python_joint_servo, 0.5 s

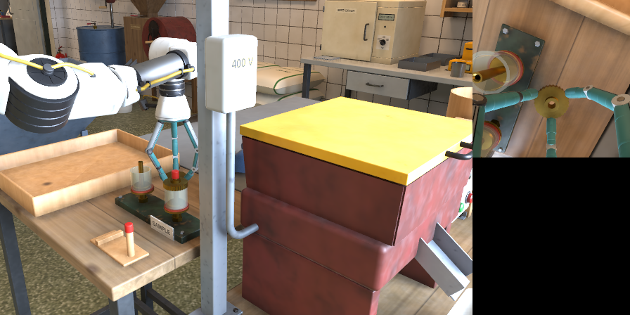R joints 55 35 -41 61 -128 96 -160, 647 -305 919, 0 0 -100, 99 -15 0, 46, tips 0 -29 198, 26 15 199, -25 15 198. Torso joints 477. Base. Camera 27 -1099 1348, 68 64 -36, 69 -72 1
arm.servo_j([0.952, 0.611, -0.717, 1.057, -2.240, 1.675, -2.799])
arm.gripper.move(0.046)
arm.move_thumb(0.000, -0.029, 0.198)
arm.move_index(0.026, 0.015, 0.199)
arm.move_middle(-0.025, 0.015, 0.198)
torso.move(0.477)
base.move(0.000, 0.000, 0.000)

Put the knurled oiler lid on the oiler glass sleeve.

arm.servo_j([0.990, 0.688, -0.743, 1.194, -2.154, 1.772, -2.728])
arm.gripper.move(0.032)
arm.move_thumb(0.000, -0.011, 0.194)
arm.move_index(0.002, 0.000, 0.191)
arm.move_middle(-0.002, 0.002, 0.191)
